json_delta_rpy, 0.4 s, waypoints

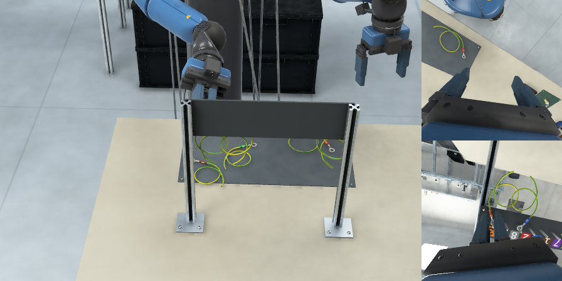R 520 -223 1054, 92 -35 -17, 26 88 -39, 15. L 424 237 982, 7 1 -100, 0 100 1, 94. Camera 1591 -523 1935, -73 21 -65, 30 96 -2

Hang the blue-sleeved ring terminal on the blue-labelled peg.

{"right": {"position": {"x": -8.7, "y": 37.3, "z": 3.7}, "rotation": {"roll": 15.3, "pitch": -5.3, "yaw": -3.4}, "grip": 0.21}, "left": {"position": {"x": -0.1, "y": -0.1, "z": 0.1}}}
